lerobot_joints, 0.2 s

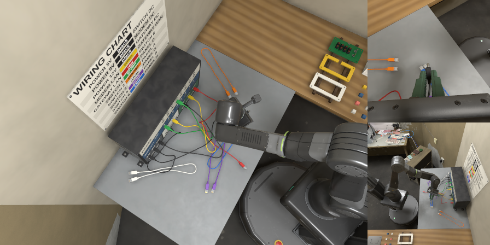R joints -23 37 87 -26 76 135, 528 30 904, -10 -50 -86, -98 20 0, 9. Torso joints 358. Base. Camera 436 434 1878, 23 -20 -95, -68 -73 -1
{"j1.pos": -22.7, "j2.pos": 36.8, "j3.pos": 86.6, "j4.pos": -26.0, "j5.pos": 76.5, "j6.pos": 135.1, "grip.pos": 8, "t1.pos": 358.2, "forward.pos": 0.0, "left.pos": 0.0, "turn_left.pos": 0.0}

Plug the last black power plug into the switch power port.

{"j1.pos": -27.6, "j2.pos": 33.5, "j3.pos": 89.4, "j4.pos": -28.8, "j5.pos": 73.4, "j6.pos": 127.0, "grip.pos": 5, "t1.pos": 358.2, "forward.pos": 0.0, "left.pos": 0.0, "turn_left.pos": 0.0}
